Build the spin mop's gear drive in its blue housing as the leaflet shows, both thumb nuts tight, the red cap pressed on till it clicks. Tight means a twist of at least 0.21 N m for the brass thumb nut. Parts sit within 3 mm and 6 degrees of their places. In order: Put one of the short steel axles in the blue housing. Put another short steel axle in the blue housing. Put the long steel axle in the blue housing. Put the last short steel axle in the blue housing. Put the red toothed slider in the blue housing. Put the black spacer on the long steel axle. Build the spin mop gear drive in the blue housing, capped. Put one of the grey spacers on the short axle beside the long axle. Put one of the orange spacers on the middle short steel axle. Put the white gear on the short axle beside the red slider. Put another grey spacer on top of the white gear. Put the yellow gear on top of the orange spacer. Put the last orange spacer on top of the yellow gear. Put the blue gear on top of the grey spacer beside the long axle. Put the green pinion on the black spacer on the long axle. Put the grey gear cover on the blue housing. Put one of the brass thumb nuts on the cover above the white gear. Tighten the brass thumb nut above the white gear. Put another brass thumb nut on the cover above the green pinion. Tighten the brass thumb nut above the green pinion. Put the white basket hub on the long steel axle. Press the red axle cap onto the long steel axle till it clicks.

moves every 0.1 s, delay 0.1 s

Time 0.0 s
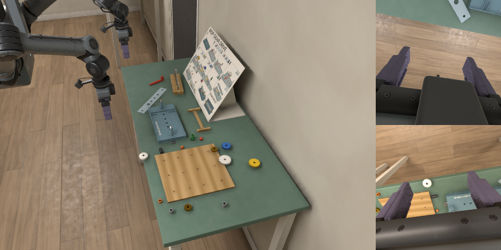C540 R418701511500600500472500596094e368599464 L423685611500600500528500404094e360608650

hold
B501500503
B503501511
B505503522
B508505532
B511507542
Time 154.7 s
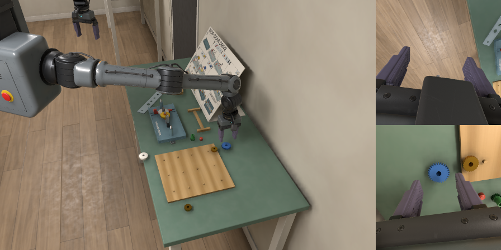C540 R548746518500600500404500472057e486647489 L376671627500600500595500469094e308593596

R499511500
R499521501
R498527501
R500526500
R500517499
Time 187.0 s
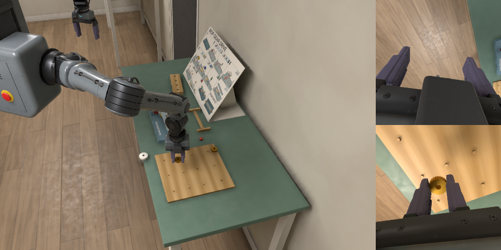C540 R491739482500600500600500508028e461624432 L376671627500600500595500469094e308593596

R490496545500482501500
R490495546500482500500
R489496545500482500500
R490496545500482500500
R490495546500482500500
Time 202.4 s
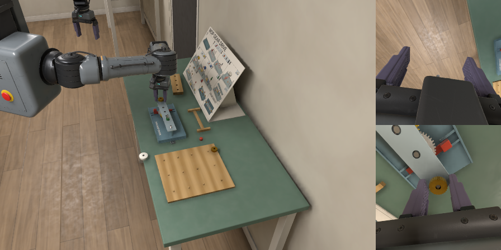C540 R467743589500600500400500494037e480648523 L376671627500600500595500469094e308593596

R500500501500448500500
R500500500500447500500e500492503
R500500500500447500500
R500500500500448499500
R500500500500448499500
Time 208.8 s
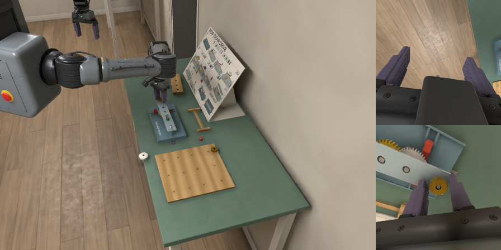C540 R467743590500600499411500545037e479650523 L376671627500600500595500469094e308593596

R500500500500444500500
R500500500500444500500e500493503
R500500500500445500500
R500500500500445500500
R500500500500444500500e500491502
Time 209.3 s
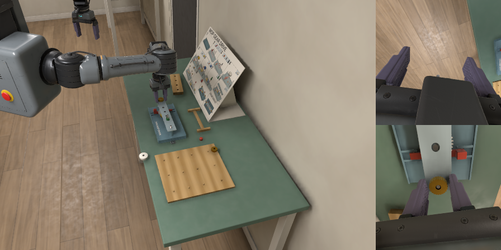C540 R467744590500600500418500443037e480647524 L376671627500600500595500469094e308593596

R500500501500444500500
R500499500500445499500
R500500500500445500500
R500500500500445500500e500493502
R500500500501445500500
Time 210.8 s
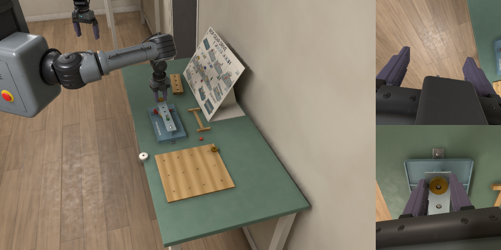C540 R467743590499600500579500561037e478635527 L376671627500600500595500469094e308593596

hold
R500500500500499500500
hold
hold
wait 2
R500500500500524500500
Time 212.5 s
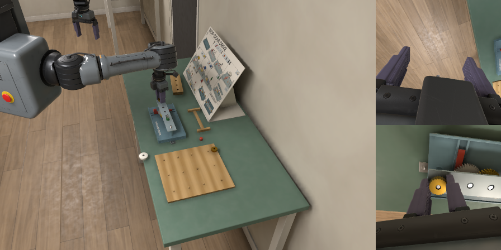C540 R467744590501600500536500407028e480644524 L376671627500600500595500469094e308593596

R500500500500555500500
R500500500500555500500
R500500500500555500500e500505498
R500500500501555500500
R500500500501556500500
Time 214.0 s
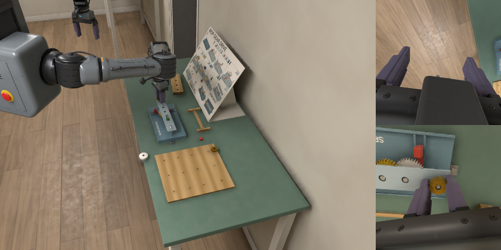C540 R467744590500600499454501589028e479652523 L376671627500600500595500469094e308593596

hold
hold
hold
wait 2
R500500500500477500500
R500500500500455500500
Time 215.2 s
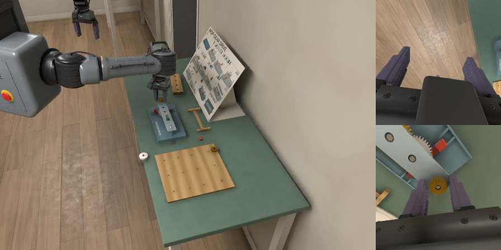C540 R467744590500600499400500508037e479649523 L376671627500600500595500469094e308593596

R500500501501448500500e500493503
R500500500500448500500
R500500500500448499500
R500500500500448499500
R500500500500448500500e500491501
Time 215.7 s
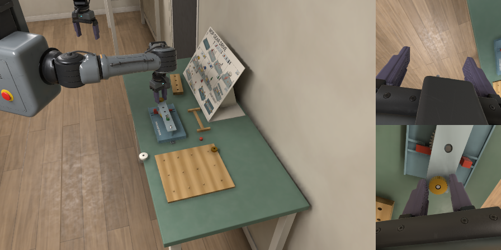C540 R466744590501600500440500420037e479645524 L376671627500600500595500469094e308593596

R501500500500449500500
R500499500500449500500
R500500500500448500500
R500500500500448500500e499491501
R500500500500448500500
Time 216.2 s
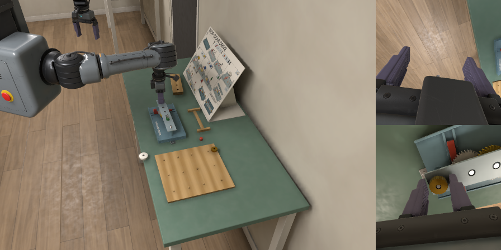C540 R467744590500600500534500406037e479641525 L376671627500600500595500469094e308593596

R500500501500448500500
R500500500500449500500
R500499500500449500500e499490503
R500500500500448500500
R500500500500448500500
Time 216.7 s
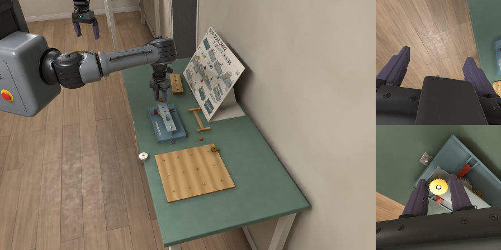C540 R467744590500600500597500477037e478637527 L376671627500600500595500469094e308594596

R500500499500448500500
R500500500501448500500e500497500
R500500500500449500500 Le500501502
R500500500500452500463e500501500
R499500500500470500500
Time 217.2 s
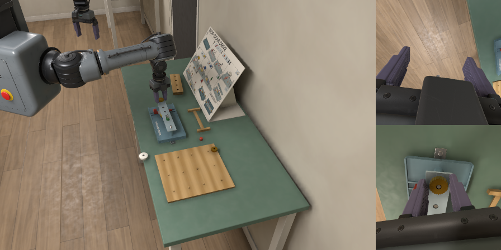C540 R467744590500600500573500569037e478635528 L376671627500600500595500469094e308594597

R500500499500490500500
hold
hold
hold
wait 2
R500500500500523500500
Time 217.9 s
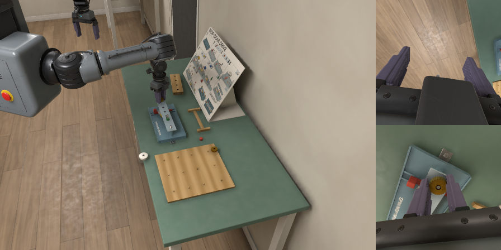C540 R467744590500600500559500580029e478635528 L376671627500600500595500469094e308594597

R500500500500546500500
R500500500500554500500
R500500500500554500500
R500500500500554501500
R500500500500554501500
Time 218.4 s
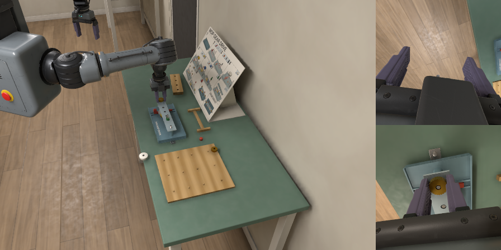C540 R467744590500600501600500507029e479640525 L376671627500600500595500469094e308594597

R500500500500554501500
R500500500500554501500
R499500500500554501500e501506497
R499500500500555500500
R499500500500555500500
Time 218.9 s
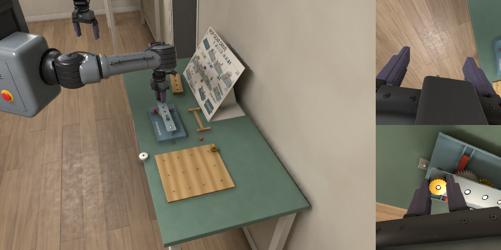C540 R467744590501600500556500417029e480645524 L376671627500600500595500469094e308595596

R499500500501554500500e500504499
R499500500501554500500
R499500500500554501500
R499500500500554501500
R499500500500552500500
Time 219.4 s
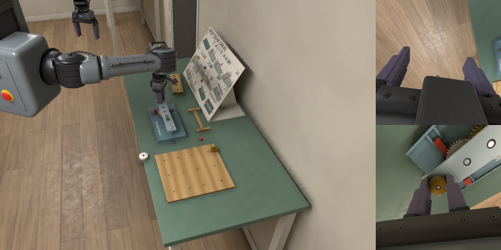C540 R467744590501600500457500410029e479648523 L376671627500600500595500469094e308594597

R500500500500542500500
R500500500500531500500e500501499
R500500500500527500500
R499500500500526500500
R500500500501526500500
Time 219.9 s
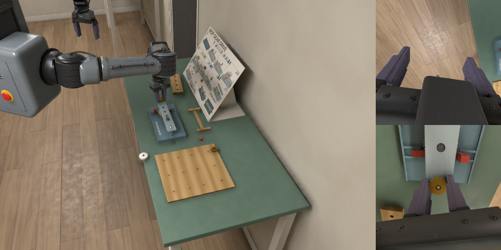C540 R467744590501600499409500459029e479650523 L376671627500600500595500469094e308594597

R500500500501526500500
R500500500500525500500
R500500500500525500500e500499501
R500500500500526500500e500494503
R500500500500526500500
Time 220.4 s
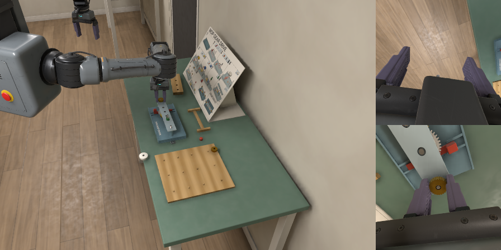C540 R467744590500600500400500507029e479650523 L376671627500600500595500469094e308594597

R500500500500526500500
R500500500500527501500
R500500500500527501500
R500500500500491499500
hold
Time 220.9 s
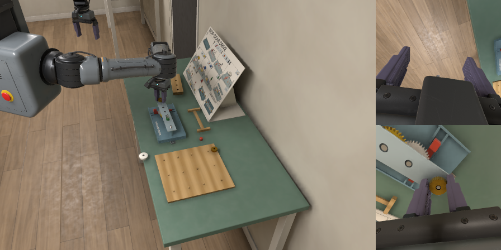C540 R467744590500600500412500547029e479652522 L376671627500600500595500469094e308594597

hold
hold
hold
R500500500500520501500
R500500500500542501500
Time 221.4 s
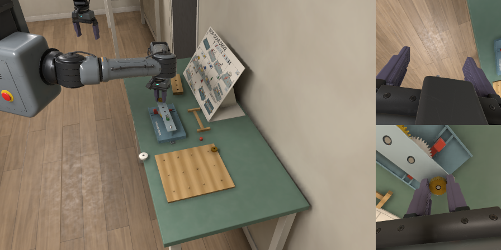C540 R467744590500600500410500544029e479652522 L376671627500600500595500469094e308594597

R500500500500551500500e500503498
R500500500500547500510
R500500500500530500500
hold
hold
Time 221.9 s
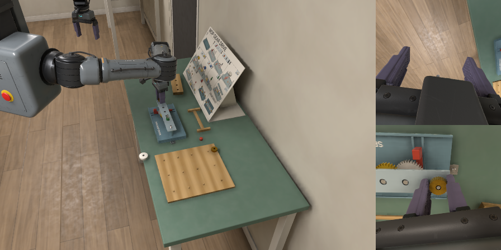C540 R467744590500600499454500589029e479654522 L376671627500600500595500469094e308594597

hold
hold
hold
hold
R501491499
R503481497500497500505e504485496
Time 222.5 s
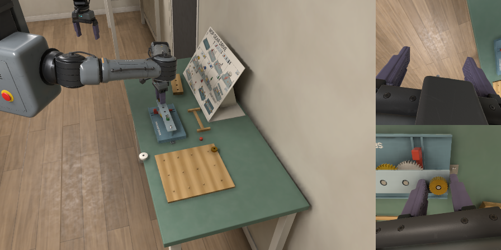C540 R467742589500600499454501589039e479653522 L376671627500600500595500469094e308594597

R512475487500486500500e509473486
R521475475500475500500e512471475
R528486465499467500500e511480465
R531498462500462500500
R533504461500460500500
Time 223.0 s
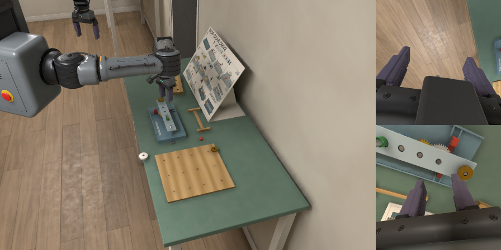C540 R479733575500600500418500557044e485642507 L376671627500600500595500469094e308594597

R534504460499460500500
R533503461500460500500
R533503461500460500500
R533504460500460499500
R533504461500460499500
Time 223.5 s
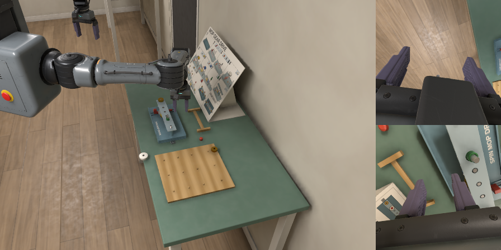C540 R497735553500600500401500483044e487641486 L376671627500600500595500469094e308594597

R533504461500460500500
R533503461500460500500
R533503461500459499500
R533504461500459499500
R533504461500460500500
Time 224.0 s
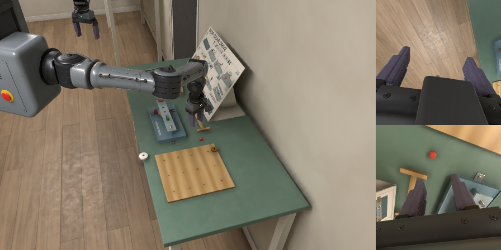C540 R516738532500600501441501419044e484641471 L376671627500600500595500469094e308594597

R533503461500460500500
R533504462500461499500
R530507465500464499500
R521513475500474499500
R511517487500486499500
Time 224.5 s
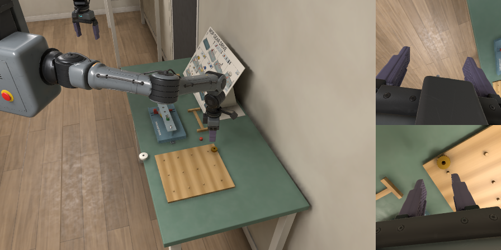C540 R532741513500600501503501400044e483640467 L376671627500600500595500469094e308594597

R503514495500494500500
R501507499
R500503500
R500501501
hold
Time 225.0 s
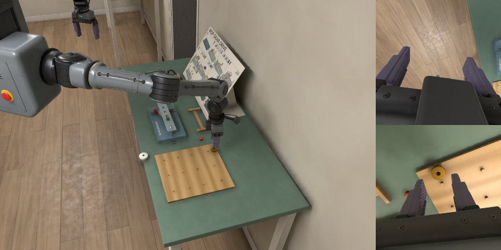C540 R533746511500600501509501400044e484641468 L376671627500600500595500469094e308594597

hold
hold
R500510500
R500521500
R499526499
R500525499
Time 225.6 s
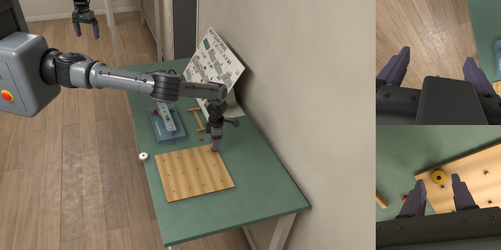C540 R533753511500600501509501400044e485643472 L376671627500600500595500469094e308594597

R500517500
R500508500
hold
hold
R500500500500500500460
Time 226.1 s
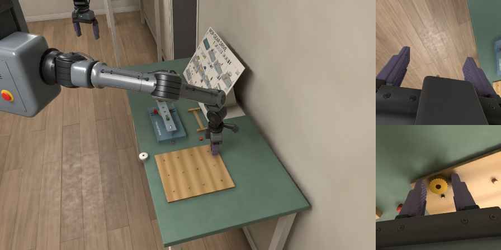C540 R533758511500600501509501400044e485644474 L376671627500600500595500469094e308594597

R500500500500500500460
R500500500500500500460
R500500500500500500461
hold
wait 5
R499490500500499500500
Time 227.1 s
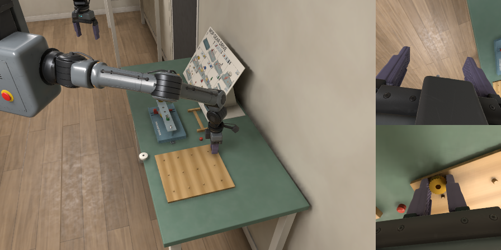C540 R533758511500600501509501400028e485644474 L376671627500600500595500469094e308594597

R497480501500495500500
R488472506500480500500
R478470512500465500500
R472478515500456500500
R469487515499451500500e496500489 Le501500500
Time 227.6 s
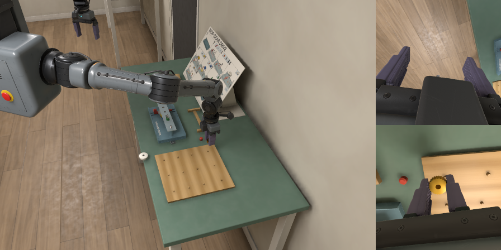C540 R525745516500600501553501415028e483640465 L376671627500600500595500469094e308594597

R468492515500450500500
R468492517500450500500
R468493515499450500500
R469493516500451501500
R469493515500451501500
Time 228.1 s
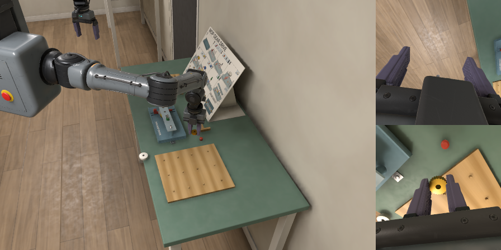C540 R507741524500600500600500495028e482640463 L376671627500600500595500469094e308594597

R469493515500450500500
R469493515500450500500
R469493515500451501500
R470493515500452500500
R472494514500455500500
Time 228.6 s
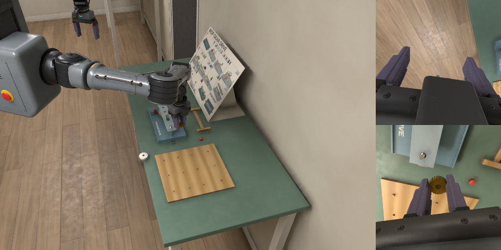C540 R490737532500600500562500579028e483639465 L376671627500600500595500469094e308594597

R478500511500465501500
R485506508500476500500
R492507504500487500500
R497505501
hold
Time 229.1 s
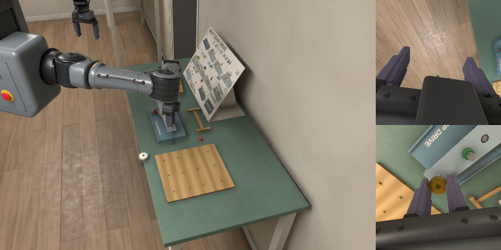C540 R482739536500600500526500597028e484640469 L376671627500600500595500469094e308594597

hold
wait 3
R500501500
R500502500
R500503500
R500504500
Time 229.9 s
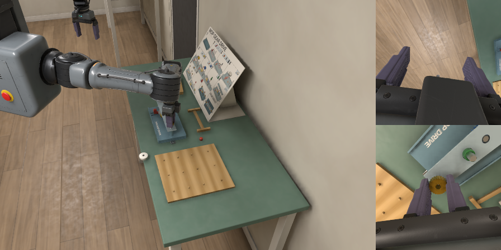C540 R482739536500600500526500596028e484640469 L376671627500600500595500469094e308594597

R500505500
R500505500
R500505499
R501504499
R501503500
